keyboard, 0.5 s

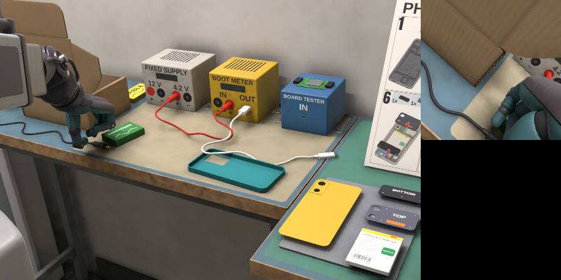R -284 492 971, -3 100 2, 42 0 91, 4, tips 17 31 104, 18 64 104, 6 37 87, -9 32 78, -19 32 71. Base. Camera 505, -4 46 89, 100 8 0

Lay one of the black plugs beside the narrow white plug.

> a4 f15 w7 q7
